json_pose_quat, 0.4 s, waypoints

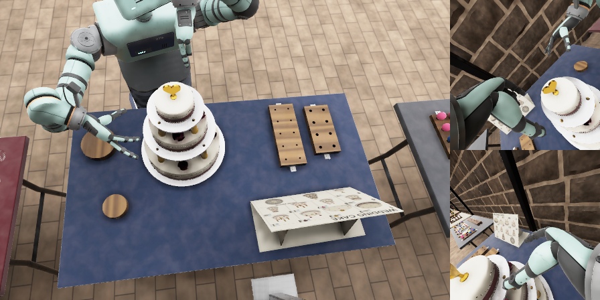R 609 -158 408, -18 85 -49, 97 9 -22, 81, tips 13 -6 104, 18 84 105, 4 129 86. L 499 50 504, 0 1 -100, -97 24 0, 48, tips 13 2 104, 13 -81 106, 5 -37 62. Base. Camera 1041 -84 1117, -35 19 -92, 37 93 5
{"right": {"position": [0.609, -0.158, 0.408], "rotation": [0.431, -0.621, -0.598, -0.267], "gripper": 0.081, "thumb": [0.013, -0.006, 0.104], "index": [0.018, 0.084, 0.105], "middle": [0.004, 0.129, 0.086]}, "left": {"position": [0.499, 0.050, 0.504], "rotation": [0.002, -0.615, 0.789, 0.002], "gripper": 0.048, "thumb": [0.013, 0.002, 0.104], "index": [0.013, -0.081, 0.106], "middle": [0.005, -0.037, 0.062]}, "base": [0.000, 0.000, 0.000]}

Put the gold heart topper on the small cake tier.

{"done": true}
